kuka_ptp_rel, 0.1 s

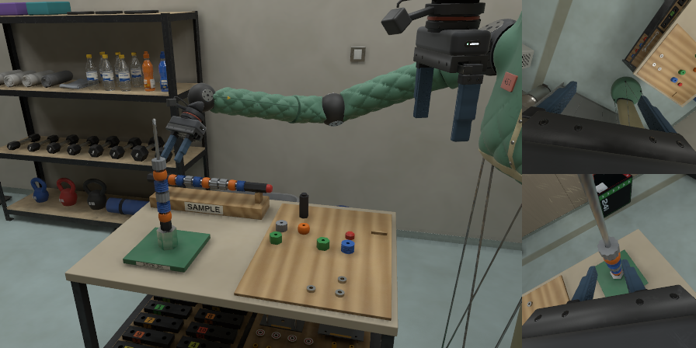R joints 58 32 -45 73 -105 63 -28, 1044 -209 1082, 45 55 -70, 78 -63 1, 44. L joints 142 76 -123 123 108 -98 44, 573 444 1344, 0 0 -100, 0 -100 0, 110. Torso joints 811. Base. Camera 861 1014 1503, -6 -93 -37, -100 7 -2

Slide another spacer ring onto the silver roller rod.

R: PTP_REL {A1 -1.12, A2 0.55, A3 -0.18, A4 1.95, A5 0.37, A6 -0.07, A7 -0.07}
R: GRIP(39.8)
L: PTP_REL {A1 -0.03, A2 0.01, A3 -0.02, A4 -0.07, A5 -0.02, A6 0.01, A7 -0.08}
